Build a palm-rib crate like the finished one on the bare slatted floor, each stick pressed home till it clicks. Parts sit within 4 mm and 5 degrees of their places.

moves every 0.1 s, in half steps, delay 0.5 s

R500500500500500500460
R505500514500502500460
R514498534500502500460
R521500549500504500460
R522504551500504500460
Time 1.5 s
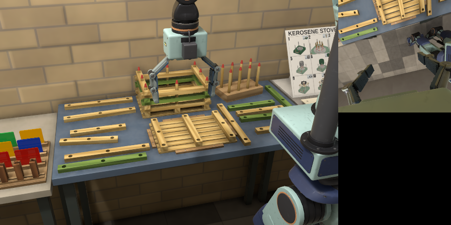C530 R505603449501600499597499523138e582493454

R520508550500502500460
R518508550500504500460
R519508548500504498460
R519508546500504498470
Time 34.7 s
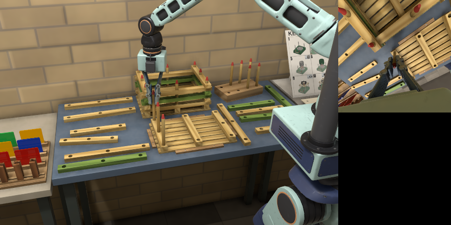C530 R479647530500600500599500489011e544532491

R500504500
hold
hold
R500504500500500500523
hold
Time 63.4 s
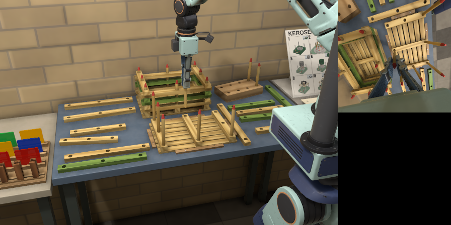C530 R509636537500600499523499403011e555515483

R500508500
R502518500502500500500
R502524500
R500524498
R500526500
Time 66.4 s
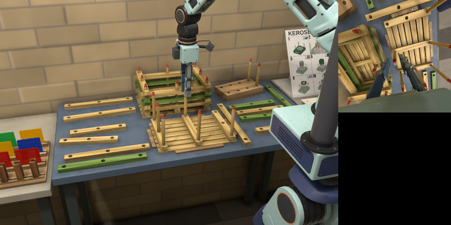C530 R510638537499600501523501403034e554517483

R564492549500466500500
R566494550500466498500
R566496550499464498500
R563498551498464500500
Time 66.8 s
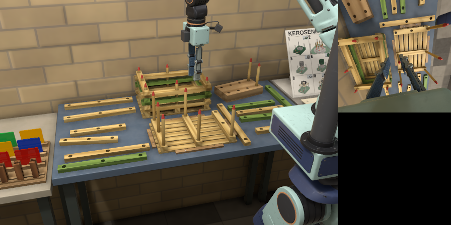C530 R519626545500600501541501409034e562510484

R563500551500466500500
R564500549500466500500
R564500547500464498500
R566502550500464498500
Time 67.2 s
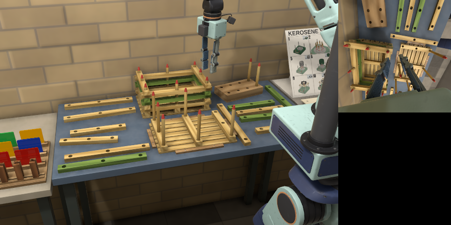C530 R534625555500600500564500423034e570508490

R565502551500464500500
R565502551500464500500
R566504550502464500500
R566504550502464500500
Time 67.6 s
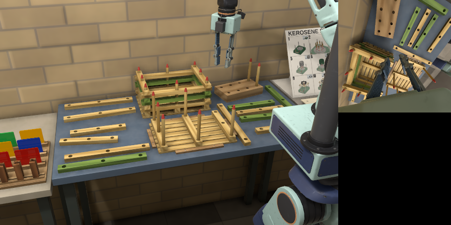C530 R548624566500600499582500443034e577509497

R564504549500464498500
R564508549500466498500
R564510549500466500500
R566512550500464500500
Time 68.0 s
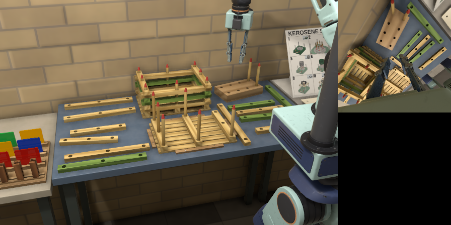C530 R562625577500600499595500468034e584511504

R564516549500464500500
R555522543502470499500
R540528531502478499500
R524524518500486500500
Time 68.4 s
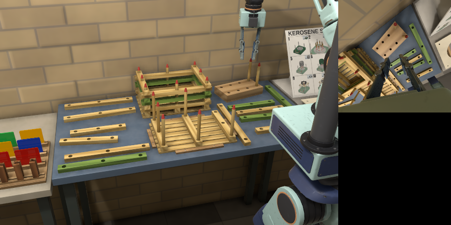C530 R577626588500600499600500495034e591515511

R510512509
hold
hold
hold
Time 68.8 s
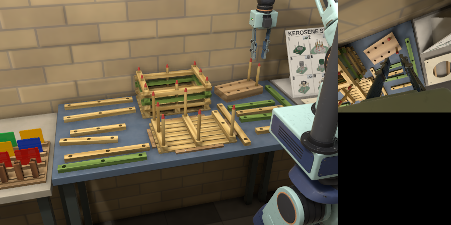C530 R590631598500600499598500519034e599521519

hold
R498518500
R496538499
R498554501
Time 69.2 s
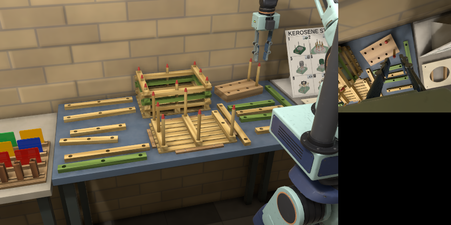C530 R592633600500600499597500523034e601524522

R500558502502500500500
R500554500
R500546500
R500526500
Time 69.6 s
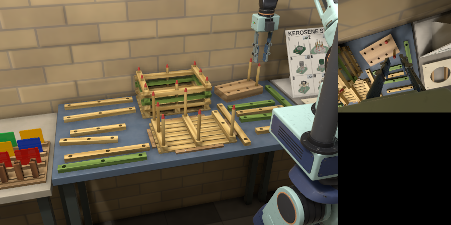C530 R592635600500600499597500523034e601525522

hold
hold
hold
R500500500500500500466
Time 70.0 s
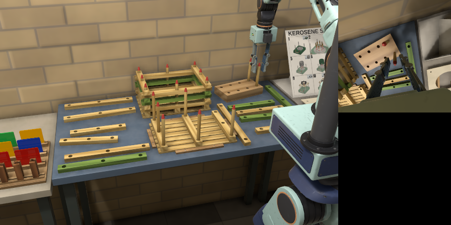C530 R592648600500600500597500523034e600530526

hold
hold
hold
hold
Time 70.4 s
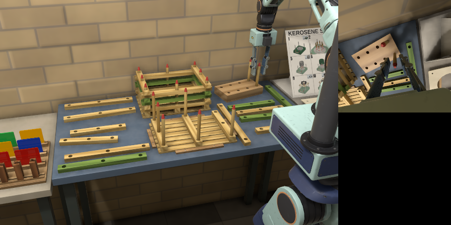C530 R592650600500600500597500523034e600531527

hold
hold
hold
R500482500
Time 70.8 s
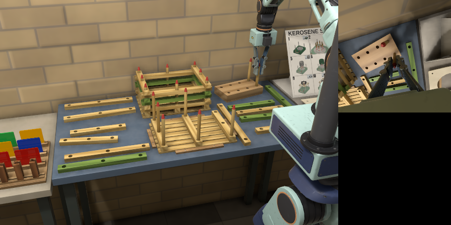C530 R592650600500600500597500523011e600531526

R500462500
R500448500
R499446498
R493436488
R483432471
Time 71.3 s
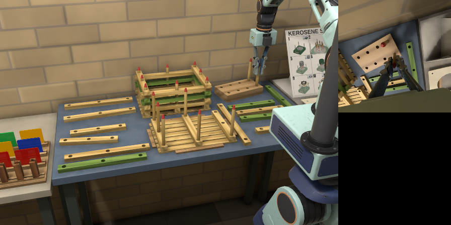C530 R592650600500600500597500523011e600531526

R467450444
R452478422498500500500
R445496414
R446502412
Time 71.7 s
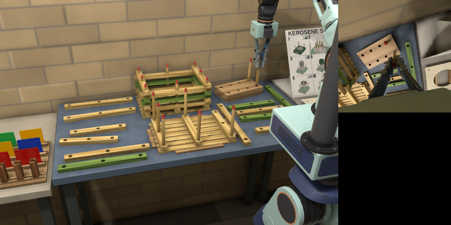C530 R591639600500600500597500523011e600526523

R446508412
R446510412
R446512412
R446512412
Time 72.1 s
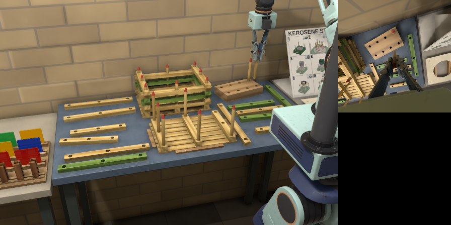C530 R584629588500600500597500523011e598515513

R445514414
R445514414
R446514412
R446516410
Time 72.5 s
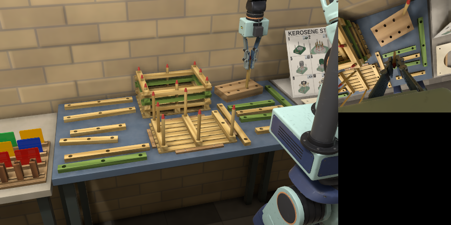C530 R572630568500600500597500523011e593507502

R447518415
R448518419498500501500
R461518434
R472518454
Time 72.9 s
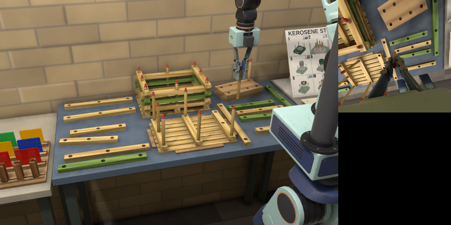C530 R560633549500600500597500523011e589502493

R485512478
hold
hold
hold
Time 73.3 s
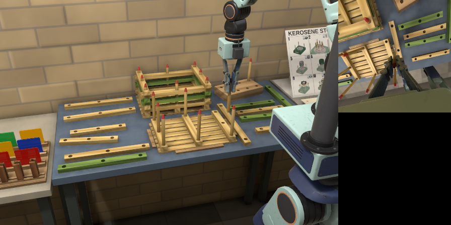C530 R549637530501600500597500523011e584500486

hold
R500508500
R500518502501498502500
R501524502
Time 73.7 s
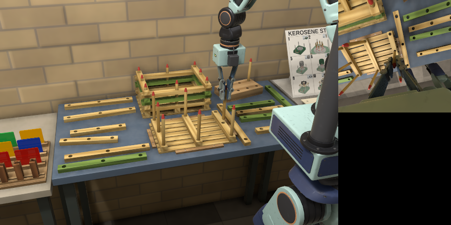C530 R545640524500600499597500523011e581500484

R502524500
R500524498
R500526500
R500526500
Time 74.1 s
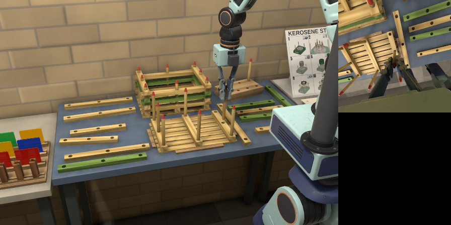C530 R545640524500600499597500523011e581501485

R500526500
R500520498
hold
R500506500
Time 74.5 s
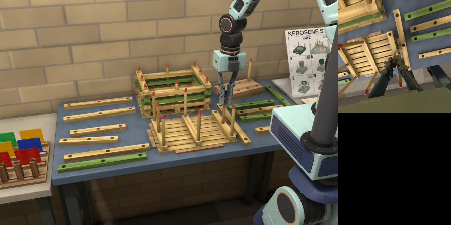C530 R545645524499600500597501523011e579503488

R498502500
hold
hold
R500500500
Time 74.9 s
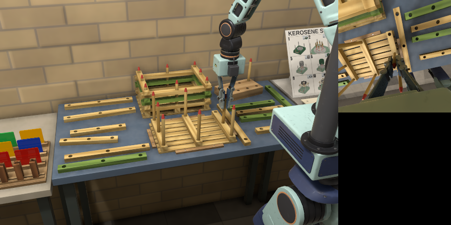C530 R545649524499600500597501523011e577504490

hold
hold
R500500500500500500523
hold
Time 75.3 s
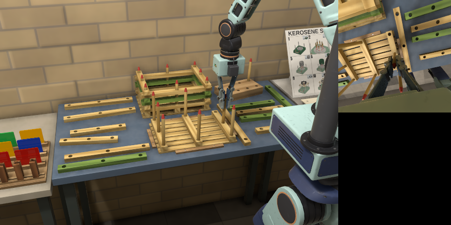C530 R545649524499600500597501523011e577505489

hold
hold
hold
hold
R500488500
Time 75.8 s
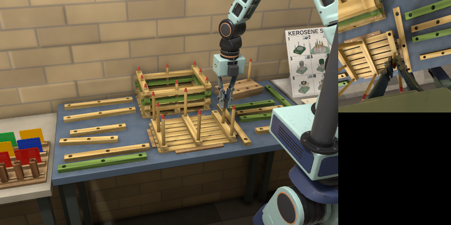C530 R545649524499600500597501524013e577504489

R500462500
R500434500
R501410502
R508404518
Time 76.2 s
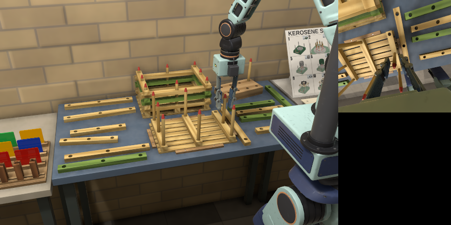C530 R545649524499600500597501523034e577504490

R521418547
R533444574502502500500
R541468591
R545486598502500499500
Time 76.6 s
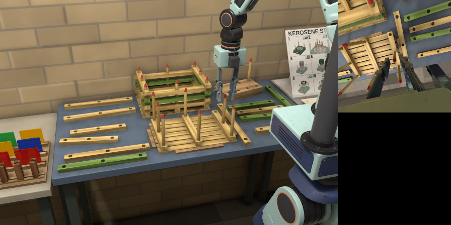C530 R545638524499600500597501524034e581501485

R545498600504500499500
R545506600
R545508600504500499500e495528552
R544512598504500499500e495530552
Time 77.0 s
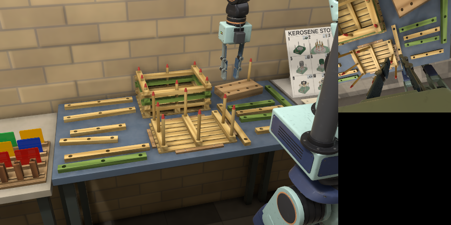C530 R550622536498600501597502523034e590496479

R544514598506500501500
R545516600
R545516600504500499500
R544518598506500500500
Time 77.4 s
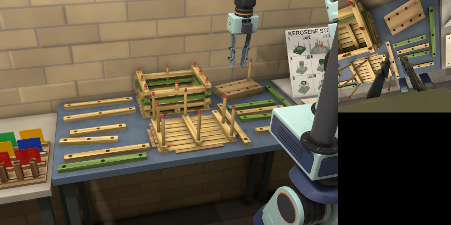C530 R560622558498600503597501523034e591500489

R544518596
R545518598506502501500
R544520598
R537520583504500499500
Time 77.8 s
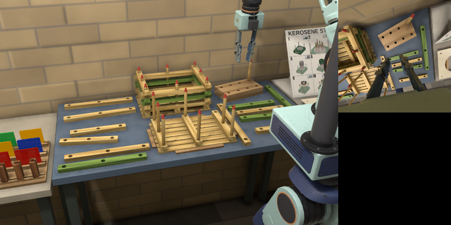C530 R570625580498600505597501523034e591508503

R528520563504500499500
R515514537
R504506516504500501500
hold
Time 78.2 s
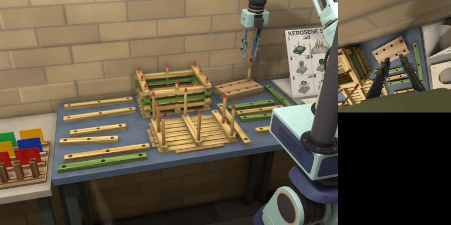C530 R580629602498600508597500523034e594519516

hold
hold
hold
R500518500
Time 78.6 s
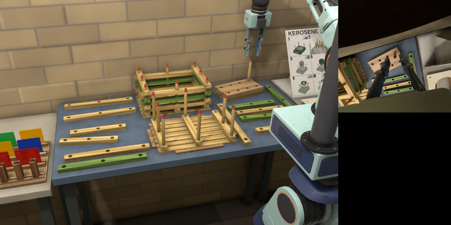C530 R585633613498600509597500523034e597531526

R500538500
R500554500
R500558500
R500554500
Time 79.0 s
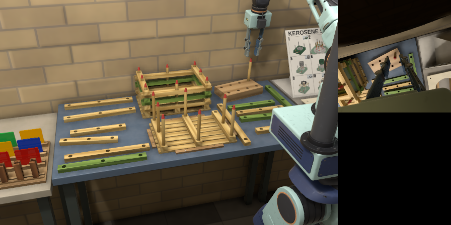C530 R585633613498599510597500523034e597530525

R500544500
R500524500
hold
hold
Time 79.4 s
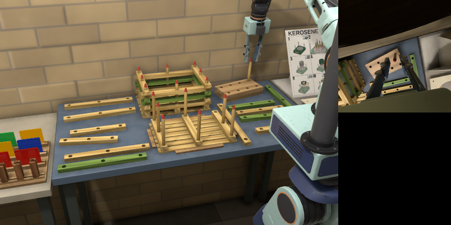C530 R585642613498599510597500523034e597533527

hold
hold
R500500500500500500466
hold
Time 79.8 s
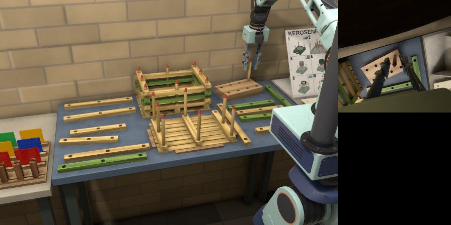C530 R585650613498599510597500523034e596538530

hold
hold
hold
hold
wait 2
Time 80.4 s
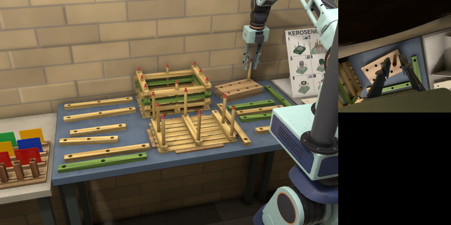C530 R585649613498599510597500523026e597538530

R500480500
R500460500
R500446500
R497444497
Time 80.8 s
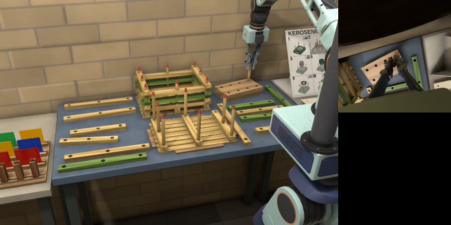C530 R585649613498599510597500523011e597538530

R488436483
R476432463
R460452436
R446482418
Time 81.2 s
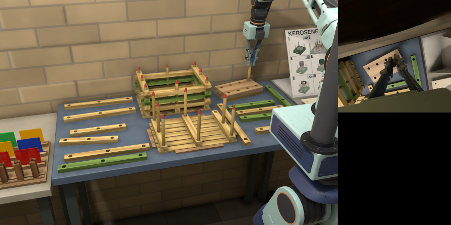C530 R585644613498599510597500523011e597535528

R440500411498498500500
R438506408
R440510411
R442514411
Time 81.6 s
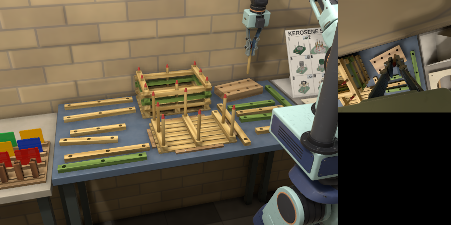C530 R581630608498599511597500523011e596526522

R440516409
R440516411
R440516411
R440518411498500501500
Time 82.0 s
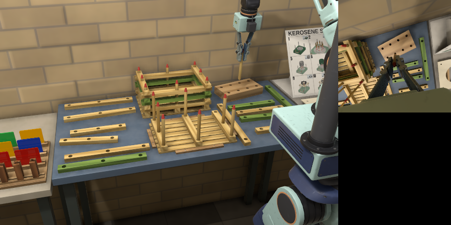C530 R568630588498599511597500524011e590514510

R441518413
R443520414
R457520432
R470520453
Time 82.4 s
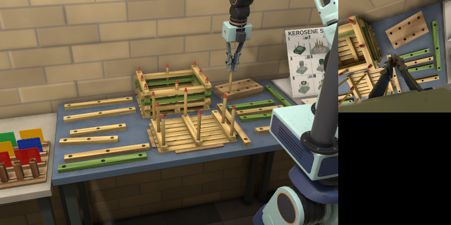C530 R555633568498599511597499523011e585508500

R485512478
hold
hold
R500500500
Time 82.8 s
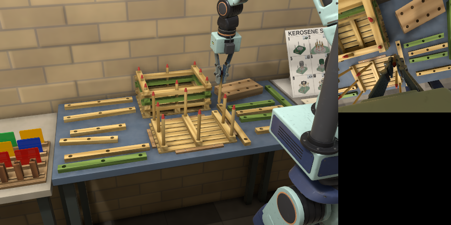C530 R543637549498599510597500523011e579505491

hold
hold
hold
R500508502
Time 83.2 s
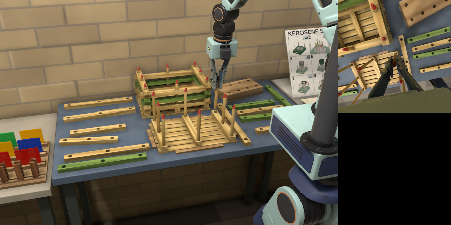C530 R540639545498599510597500523011e576505489

R498516501502500499500
R498520500
R500518500
R502520500
R502522500
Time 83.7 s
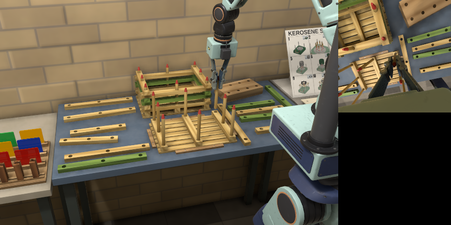C530 R540639545498600510597500523011e576505490

R500522500
R500522498
R500524498
R500526498
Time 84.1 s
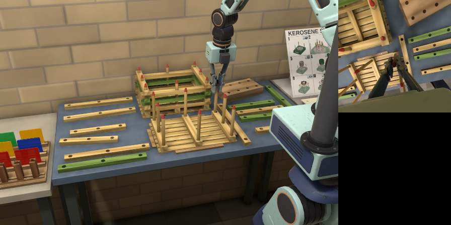C530 R540644545498599511597499523011e574507491

R500522498
hold
R500510498
R500506500
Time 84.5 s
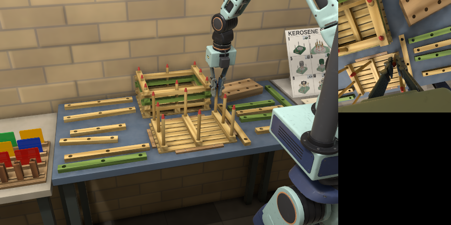C530 R540647545498599511597499523011e572509493

R500504500
hold
hold
R500504498498500500527
hold
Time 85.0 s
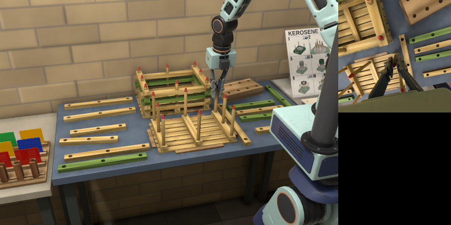C530 R540649545498599511597499523011e572509493

hold
hold
hold
hold
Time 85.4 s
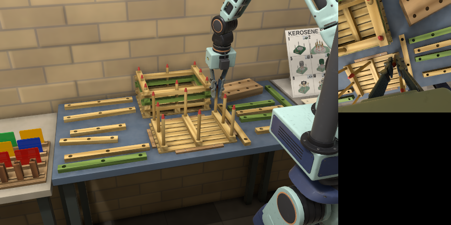C530 R540649545498599511597499523011e572510493

R500486500
R500462500
R500434500
R500412500
